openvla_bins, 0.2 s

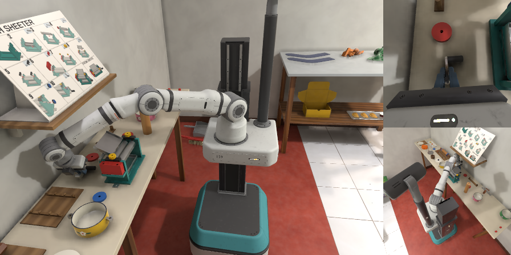R -459 183 1107, 10 49 87, 99 -2 -10, 9. Base. Camera 713, -6 -86 -51

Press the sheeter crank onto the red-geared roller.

128 128 128 128 128 128 0 128 128 128
